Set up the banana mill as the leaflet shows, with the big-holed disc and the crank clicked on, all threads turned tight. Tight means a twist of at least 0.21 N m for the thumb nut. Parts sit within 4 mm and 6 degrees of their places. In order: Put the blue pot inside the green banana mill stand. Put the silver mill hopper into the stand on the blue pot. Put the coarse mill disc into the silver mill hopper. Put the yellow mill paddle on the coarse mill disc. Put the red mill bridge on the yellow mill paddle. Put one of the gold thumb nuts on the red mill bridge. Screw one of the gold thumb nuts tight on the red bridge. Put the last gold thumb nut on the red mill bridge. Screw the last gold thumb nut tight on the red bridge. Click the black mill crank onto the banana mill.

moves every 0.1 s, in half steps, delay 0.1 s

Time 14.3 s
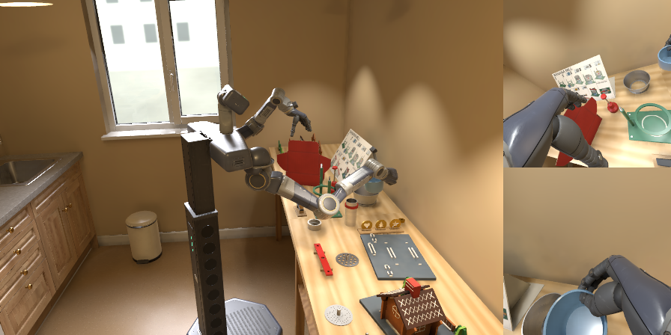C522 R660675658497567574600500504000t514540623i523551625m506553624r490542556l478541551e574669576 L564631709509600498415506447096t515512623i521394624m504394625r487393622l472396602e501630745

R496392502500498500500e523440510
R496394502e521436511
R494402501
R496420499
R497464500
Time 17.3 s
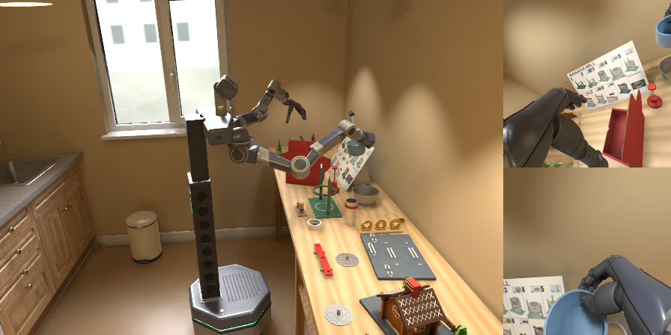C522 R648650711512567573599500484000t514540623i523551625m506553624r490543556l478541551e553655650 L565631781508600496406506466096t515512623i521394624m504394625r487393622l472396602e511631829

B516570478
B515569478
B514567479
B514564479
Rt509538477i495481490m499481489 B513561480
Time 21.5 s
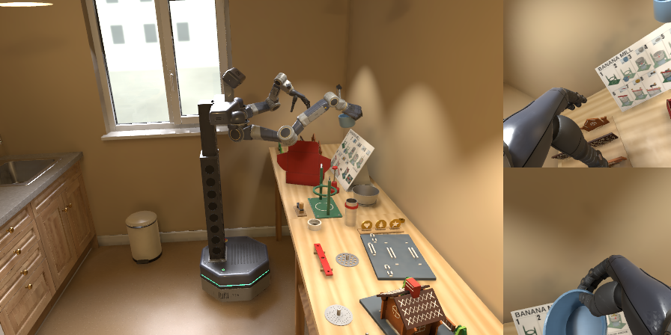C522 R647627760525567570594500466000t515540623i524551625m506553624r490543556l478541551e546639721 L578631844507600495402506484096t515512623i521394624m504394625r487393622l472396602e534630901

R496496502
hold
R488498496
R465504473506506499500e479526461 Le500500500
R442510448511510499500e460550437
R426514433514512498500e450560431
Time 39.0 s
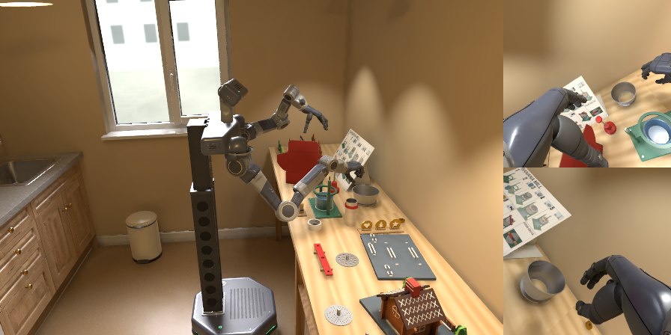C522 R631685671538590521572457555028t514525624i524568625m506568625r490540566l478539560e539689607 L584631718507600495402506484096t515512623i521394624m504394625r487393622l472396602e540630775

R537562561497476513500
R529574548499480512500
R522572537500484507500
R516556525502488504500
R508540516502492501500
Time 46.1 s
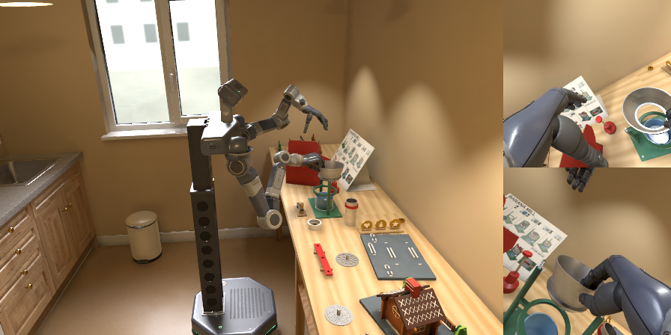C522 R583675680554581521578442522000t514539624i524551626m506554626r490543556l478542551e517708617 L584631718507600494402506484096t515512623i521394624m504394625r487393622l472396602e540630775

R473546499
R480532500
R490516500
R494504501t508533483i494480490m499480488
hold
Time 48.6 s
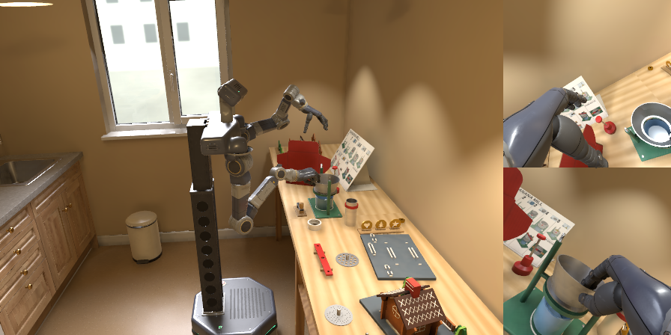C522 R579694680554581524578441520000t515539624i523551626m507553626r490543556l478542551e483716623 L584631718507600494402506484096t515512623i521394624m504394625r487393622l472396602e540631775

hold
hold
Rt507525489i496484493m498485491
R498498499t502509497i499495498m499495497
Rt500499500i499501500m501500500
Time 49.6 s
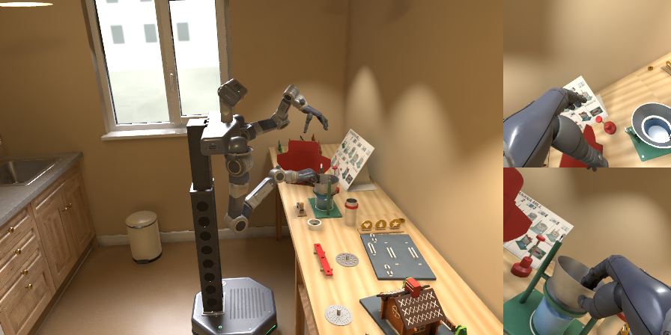C522 R579694680556579525577439520012t515533624i523558625m507560626r490543557l478541551e477715626 L584631718507600494402506484096t515512623i521394624m504394625r487393622l472396602e540631775

Rt500492501r500498507l501498506
hold
R497494498t500502500i500499500m499499500r500500503l500500503
R491472495r500500502l500500502
R480448493r500500502l500500502
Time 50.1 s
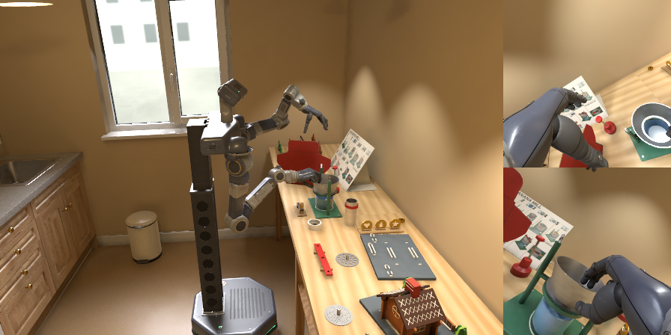C522 R578692680556579525577439520027t515526624i523568625m506568625r490541564l478540557e480715625 L584631718507600494402506484096t515512623i521394624m504394625r487393622l472396602e540630775

R465436483l501499502
R454436475498500499500
R461454450494502498500r500499501
R477476425491504495500
R499496409486506492500
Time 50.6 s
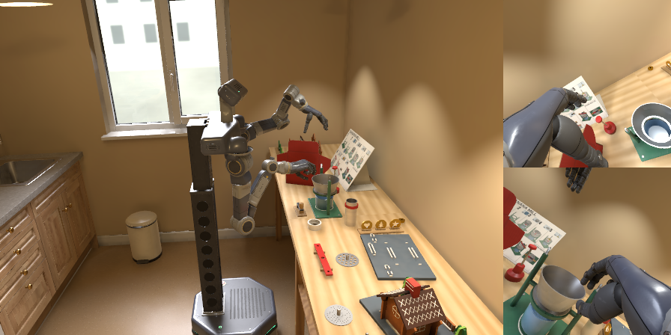C522 R570678668558579522576439521026t515526624i523567625m506568625r490540566l479539559e481716625 L584631718507600494402506484096t515512623i521394624m504394625r487393622l472396602e540631775

R516510404485506491500
R523516401485506491500
R524516403483506489500
R524516403482506491500
R524516403483506492500
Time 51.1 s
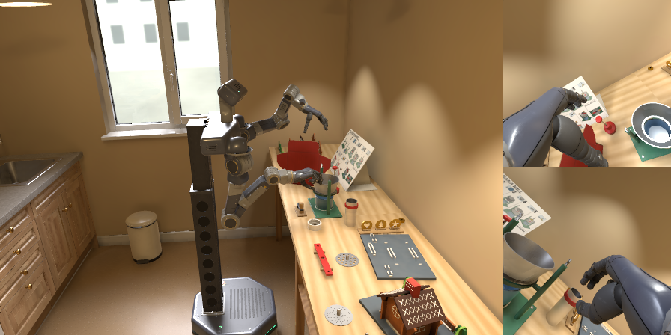C522 R577682642565575507572436527026t515526624i523567625m506568625r490540566l479539559e471714634 L584631718507600494402506484096t515512623i521394624m504394625r487393622l472396602e540631775

R524514403487506497500
R524510403488504503500
R525508401491502511500
R528504401494502521500
R527502405498502529500e592488394
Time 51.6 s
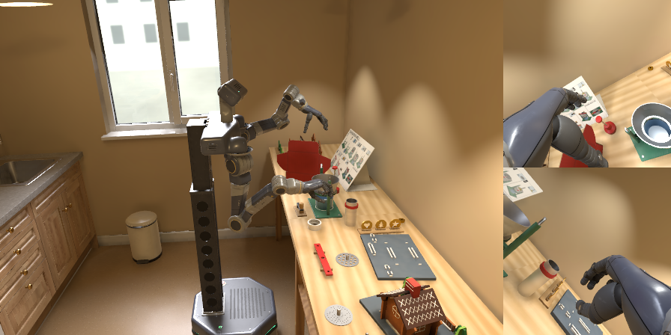C522 R584685614560580498577443531026t515526624i523567625m506568625r490540566l479539559e487716623 L584631718507600494402506484096t515512623i521394624m504394625r487393622l472396602e540631775

R525504411500500533500e582474389
R523514414500500536500
R525524418502500534500
R525542421502500534500
R523556424502500534500
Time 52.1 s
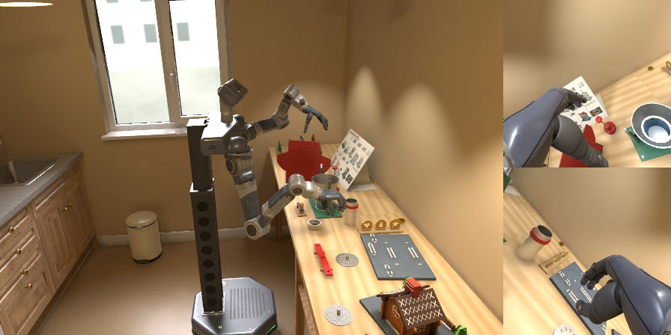C522 R590692591531595499591471530026t515526624i523567625m506568625r490540566l479539559e505707599 L584631718507600495402506484096t515512623i521394624m504394625r487393622l472396602e540630775

R522566429501500531500
R521570433501500528500
R519568439501500526500
R516560447500500523500
R513546460499500517500
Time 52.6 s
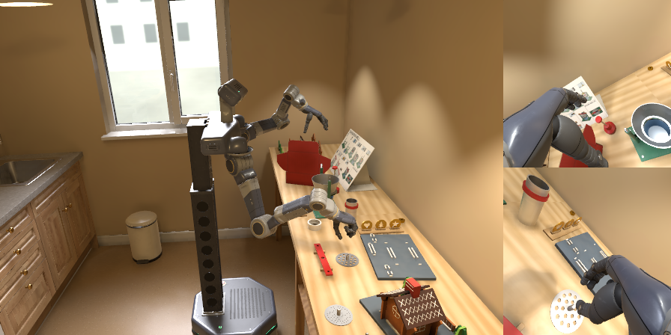C522 R595709574506600501595494531026t515526624i523567625m506568625r490540566l479539559e510702592 L584631717507600495402506484096t515512623i521394624m504394625r487393622l472396602e540630775

R508530473499500512500
R503514487
hold
hold
hold
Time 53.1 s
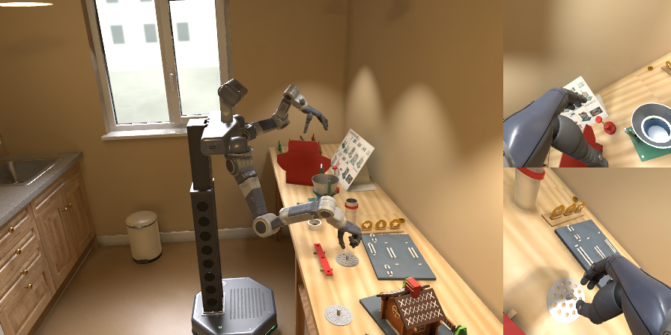C522 R596715569499600501595501531026t515526624i523567625m506568625r490540566l479539559e513698589 L584631718507600495402506484096t515512623i521394624m504394625r487393622l472396602e540630775

hold
R497500500
R499512502
R499532504500502500500
R499544504
R499546504499500502500
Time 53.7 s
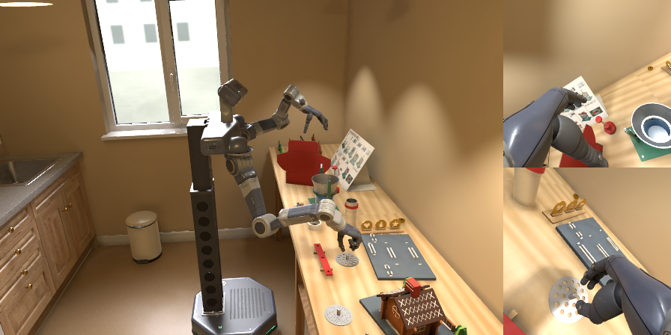C522 R596721569499600501595501530026t515526624i523567625m506568625r490540566l479539559e511701591 L584631717507600495402506484096t515512623i521394624m504394625r487393622l472396602e540630775

R499540502
R499532502500500500500
R497520500
hold
hold
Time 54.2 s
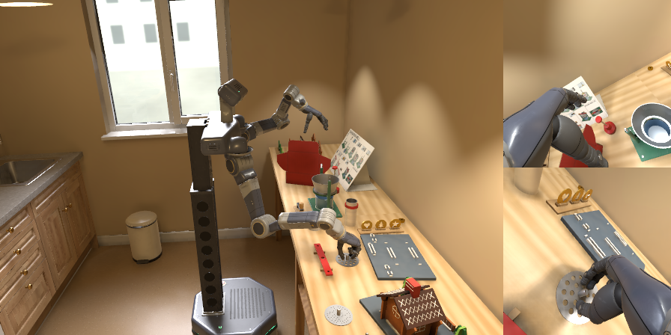C522 R596729569498600501595501530026t515526624i523567625m506568625r490540566l479539559e510702593 L584631717507600495402506484096t515512623i521394624m504394625r487393622l472396602e540630775

hold
hold
R498498503
R499498504
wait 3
Rt500504500i500495500m500495500
hold
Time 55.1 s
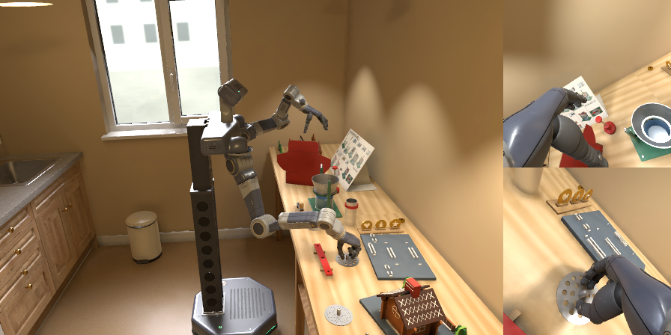C522 R596729570498600501595501530026t515527624i523567625m506567625r490540566l479539559e510702593 L584631717507600495402506484096t515512623i521394624m504394625r487393622l472396602e540630775

Ri500495500m500495500
Rt500503500i500495500m500495500
Rt500503500i500495500m500495500
Rt500503500i500494500m500495500
Rt500503500i500494500m500495500
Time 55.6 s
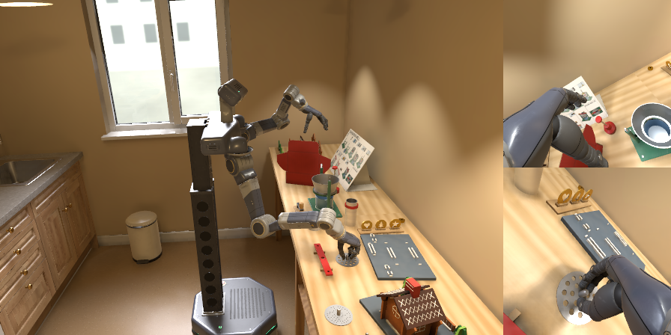C522 R596728570498600501595501530012t515532624i523559626m506559625r490540566l479539559e510702593 L584631717507600495402506484096t515512623i521394624m504394625r487393622l472396602e540630775

Rt500504500i500494500m500495500
Ri500494500m500495500
Rt500502500i500498499m500499499
Rt501508497i499496497m500497497r500500498l500500499
Rt502515495i498493496m500494496r500500497l500500497
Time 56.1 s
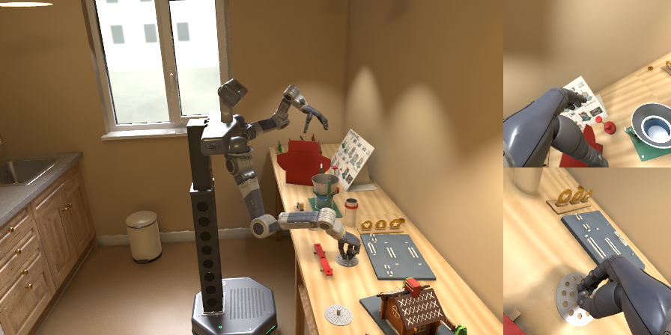C522 R596728570498600501595501530005t515534625i524552626m506555626r490540566l479539559e510702593 L584631718507600495402506484096t515512623i521394624m504394625r487393622l472396602e540630775

Rt502517494i498493496m500493496l501500497
Rm500492497r500500497
Ri498492497r500500497l501501497
Rm499491496
Rr500500497l500500498
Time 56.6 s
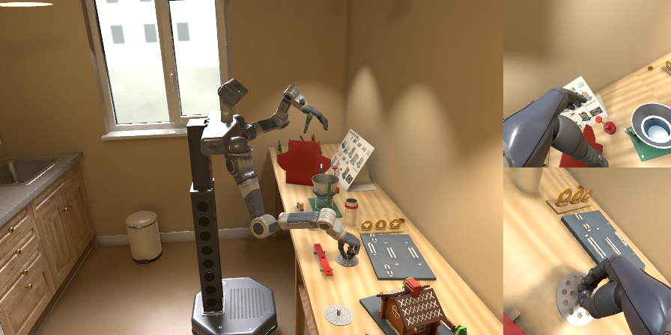C522 R596729570498600501595501530003t515536624i524552625m507555625r490540562l479539556e510702593 L584631717507600495402506484096t515512623i521394624m504394625r487393622l472396602e540630775

R497480500i498493497r500500497l500500498
R497448500
R498420503e515478474
R495406509500498500500r500501498l500501499
R492398514
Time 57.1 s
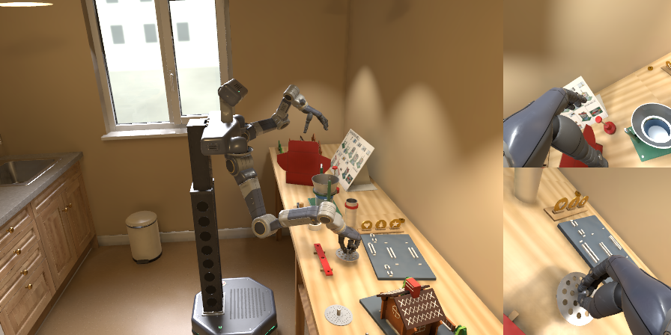C522 R596717570498600501595501530002t516536624i524552625m506554625r491540558l479540553e513698588 L585631717507600495402506484096t515512623i521394624m504394625r487393622l472396602e540630775

R490396520500498500500
R489394524500498500500r499501499l500501499
R488394526
R488394526500496500500
R488394526r500502499e533446470
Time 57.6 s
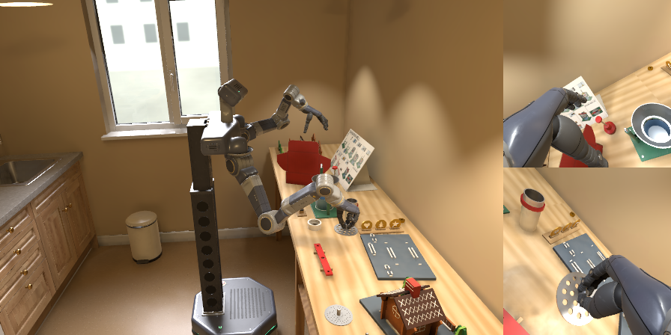C522 R594688575498600500595501532002t516536624i524552625m506554625r490541556l478541551e521688582 L585631717507600495402506484096t515512623i521394624m504394625r487393622l472396602e540630775

R485396529500496500500e522436459
R484398533502496501500e509428449
R479406544502496501500e499426449
R471418561500494500500e494432455
R464438576500492500500e488444463
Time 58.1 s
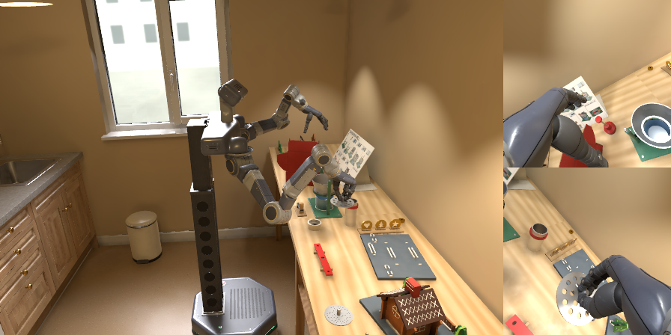C522 R590662585498600500594502535002t516536624i524552625m506554625r490543556l478542551e523670570 L584631717507600495402506484096t515512623i521394624m504394625r487393622l472396602e540630775

R460460588501490498500e483454469
R459478597501488498500e481458473
R456490600502488501500e481458475
R456496600502488501500e484452478
R458498601503490500500e489448481
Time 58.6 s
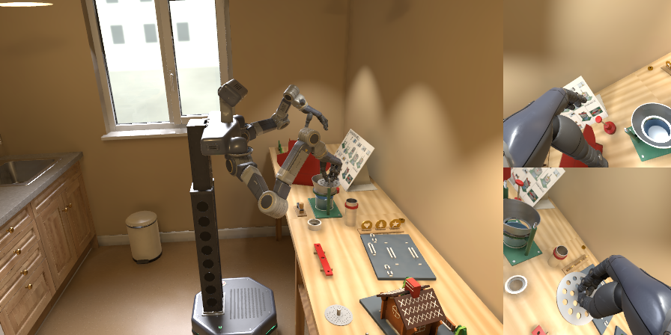C522 R579654609498600499590502544002t516536624i524552625m506554625r490543556l478542551e518657562 L584631717507600495402506484096t515512623i521394624m504394625r487393622l472396602e540630775

R461500604503488500500e511462496
R470498605501488498500t500515494m500492496e539474515
R486498607501486498500e560478531
R498498607500486500500e570474541
R511498607500486500500e574470552
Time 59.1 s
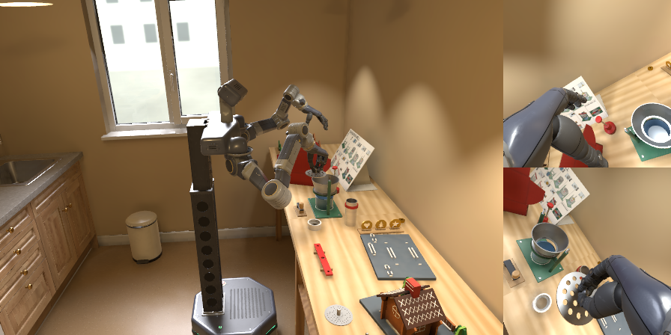C522 R572654637498600499584502554002t515537623i524552625m506554625r490543556l478542551e529647567 L584631717507600495402506484096t515512623i521394624m504394625r487393622l472396602e540630775

R524496604503486500500e572474560
R535496600503486500500e568482565
R544496597501484498500e563484569
R548504592501484498500e558498575
R547516589500486500500
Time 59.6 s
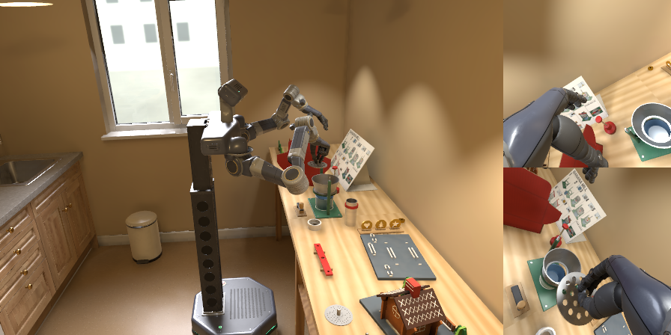C522 R582654665498600499576502565002t515537623i524552625m506554625r490543556l478542551e547642585 L584631718507600495402506484096t515512623i521394624m504394625r487393622l472396602e540631775

R544538581500488500500
R536560568500490497500
R527578551502492497500
R520586536502492497500
R513588523e495548509
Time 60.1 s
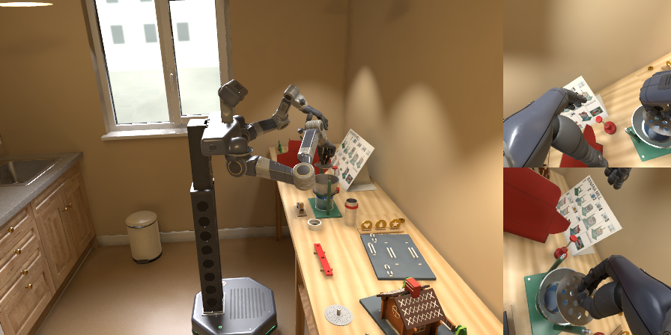C522 R592669684498600499569502572002t515537623i524552625m506554625r490543556l478542551e553651598 L584631718507600494402506484096t515512623i521394624m504394625r487393622l472396602e540631775

R504582511e490542500
R500568503e488540496
R498552499500500500500e489536494
R497532498e494520498
hold
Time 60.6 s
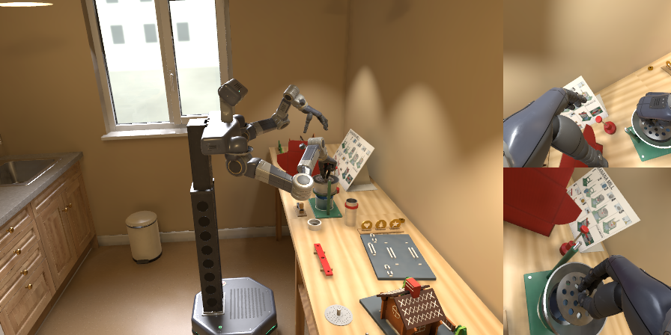C522 R594689686498600499568502573002t515537623i524552625m506554625r490543556l478542551e551660597 L584631718507600495402506484096t515512623i521394624m504394625r487393622l472396602e540630775

hold
hold
R497498500
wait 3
R500516497502500494500
R501534498503500490500
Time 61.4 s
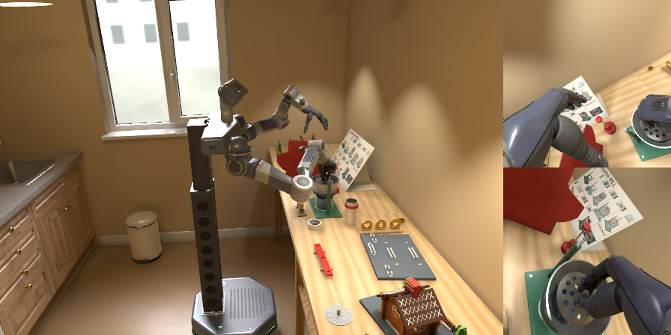C522 R594690686499600499568501573002t515537623i524552625m506554625r490543556l478542551e550662597 L584631718507600494402506484096t515512623i521394624m504394625r487393622l472396602e540630775

R500542497502500491500
R498540499
R497536500
R498528499501500498500e492512497
R498522499
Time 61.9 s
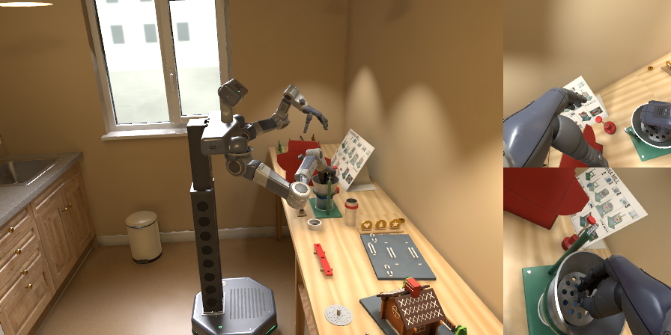C522 R594701686504600500568497574002t515537623i524552625m506554625r490543556l478542551e547668595 L584631718507600495402506484096t515512623i521394624m504394625r487393622l472396602e540630775

R498516499
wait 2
R497500500t500511496i499495498m499494497
Rt500504499i500498499m500498499
R497498500t500499500i500501500m500501500
Rt500498500i500502500m501502500
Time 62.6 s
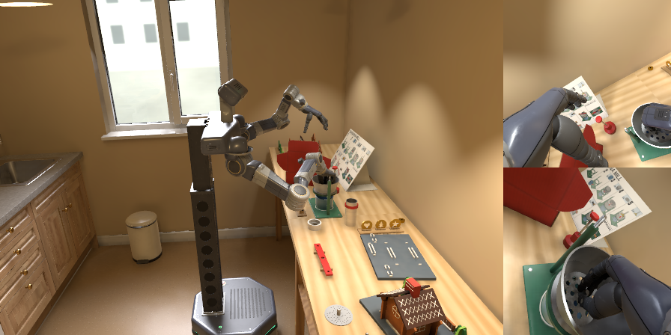C522 R594704686505600500568496574004t515536624i524553625m506555625r490543556l478542551e546669595 L584631718507600495402506484096t515512623i521394624m504394625r487393622l472396602e540630775

Rt500497500i500503500m500503500
Rt500496500i500504500m500504500
Rt500491500i499512500m500511500r500498504l500500503
Rt500494501m500509500r500499504l500499503
R498498499t500497501i500508500m500506500r500498507l501498506
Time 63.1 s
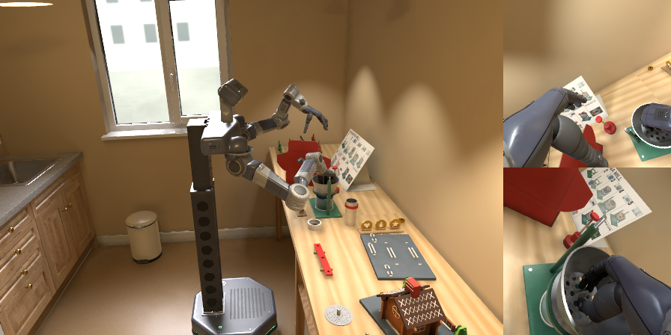C522 R594704686505600500568496574019t515529624i524562625m506563625r490542558l478541553e546669595 L584631718507600494402506484096t515512623i521394624m504394625r487393622l472396602e540630775

R498492499t500499500m500502500l500499503
R498466499i500501500r500500504l500500503
R497436500t500499500i500501500r500500502l500500502
R497412500r500500502e522450504
R497400498e524440505
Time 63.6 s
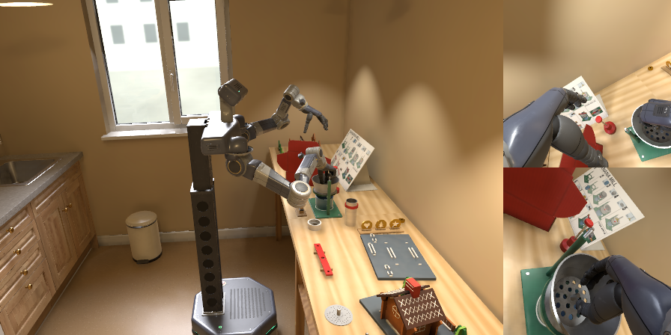C522 R594692686505600501568496573026t515526624i524567625m506567625r490541564l478540558e549663596 L584631718507600495402506484096t515512623i521394624m504394625r487393622l472396602e540630775

R497398490501502496500r500500502l500500501e516446499
R500404480504506488500e504460488
R503424467507510480500e491478473
R504446455509514475500l501499501e477496457
R505460448510516470500
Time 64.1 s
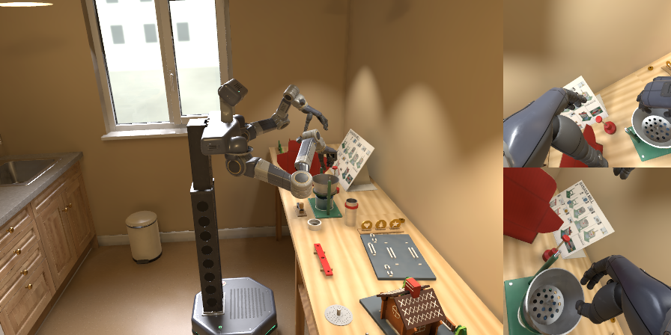C522 R596670681516599504571486569026t515526624i524567625m506567625r490541566l478540559e550654593 L584631718507600494402506484096t515512623i521394624m504394625r487393622l472396602e540630775

R505464448510516470500
R505470451512514471500
R507476452512514471500
R505482451512514471500e453538459
R506488449514514473500
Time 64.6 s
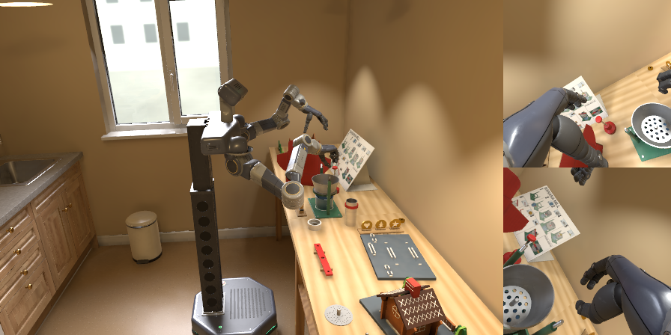C522 R599661666546588510572456554027t515526624i524567625m506567625r490541566l479539560e538662578 L584631718507600494402506484096t515512623i521394624m504394625r487393622l472396602e540630775

R506494449515514471500
R505500451515514471500
R506502446515514474500
R509502439514516475500e427570497
R513502424511522483500e434554497
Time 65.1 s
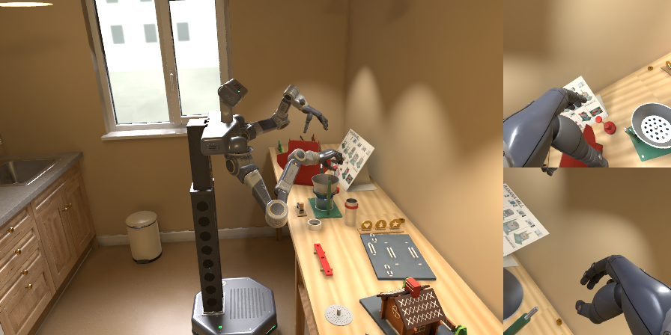C522 R603660651569572513564432537027t515526624i524567625m506567625r490541566l479539560e519681574 L584631718507600494402506484096t515512623i521394624m504394625r487393622l472396602e540630775

R518504411509528492500e447538500
R522508406508530496500e456530502
R522514406507528498500e460528507
R520520415506526499500e464528510
R516522427506524499500e470526512
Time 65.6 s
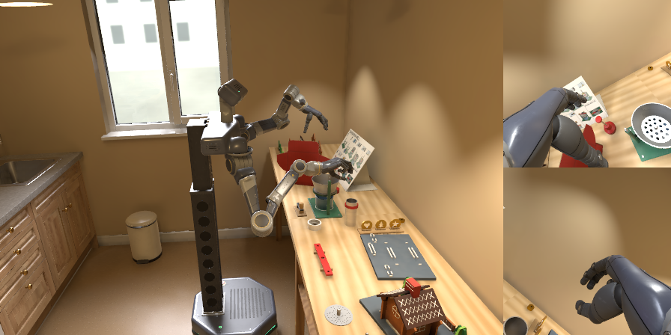C522 R609664626574568500567427515027t515526624i524567625m506567625r490541566l479539560e506690575 L584631718507600495402506484096t515512623i521394624m504394625r487393622l472396602e540630775

R510520445503518500500
R506512462501512498500
R502506481
hold
hold
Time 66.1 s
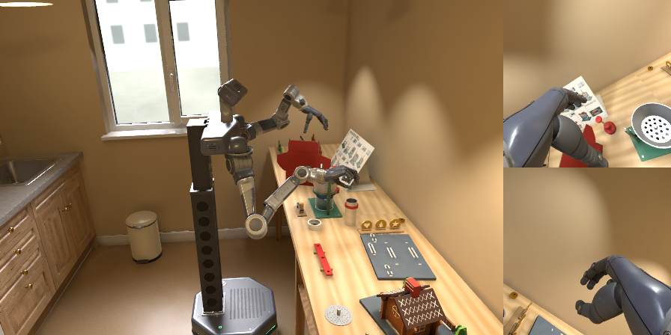C522 R610667616574567494568427507027t515526624i524567625m506567625r490541566l479539560e502693577 L584631718507600495402506484096t515512623i521394624m504394625r487393622l472396602e540630775

R499498502
B500498500
B500492500
B500481500
B500469499
B500457499
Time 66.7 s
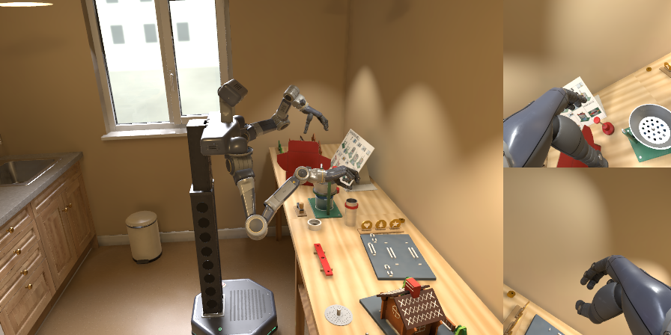C522 R611667610574567493568427507027t515526624i524567625m506567625r490541566l479539560e502693569 L585631712507600494402506484096t515512623i521394624m504394625r487393622l472396602e541630767

B500449499
B500444499
B500444498
R496496505500500500500 B500446499
B500452499
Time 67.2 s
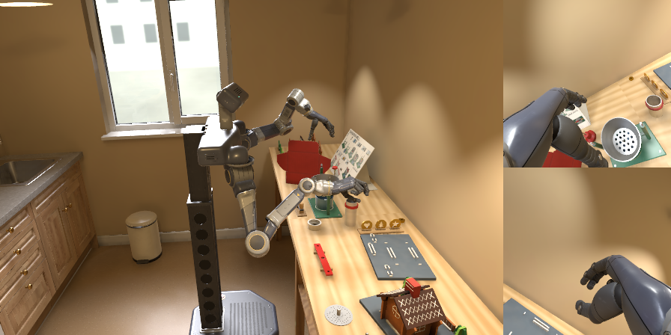C522 R612667578574567494568427506027t515526624i524567625m506567625r490541566l479539560e504693539 L587631679507600495401506484096t515512623i521394624m504394625r487393622l472396602e543630737

B500461499
B499473499
B499486500
hold
hold
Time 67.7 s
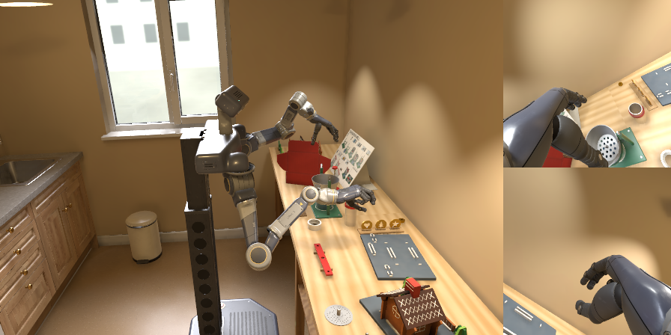C522 R612667564574567494568427506027t515526624i524567625m506567625r490541566l479539560e504693526 L587631665507600495401506484096t515512623i521394624m504394625r487393622l472396602e543631725

hold
hold
hold
hold
hold
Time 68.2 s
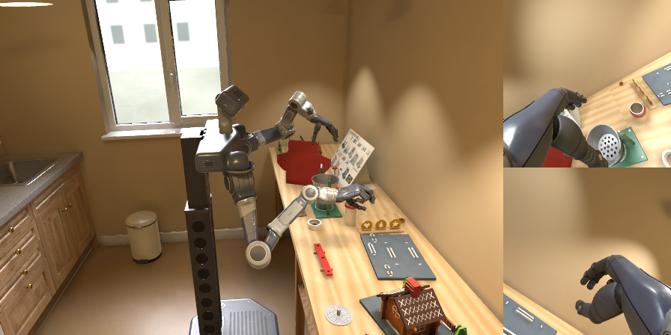C522 R613667565574567493568427506027t515526624i524567625m506567625r490541566l479539560e504693527 L587631667507600495401506484096t515512623i521394624m504394625r487393622l472396602e543630725

hold
hold
R489498469501510498500
R480496434504520498500
R473496414504524498500
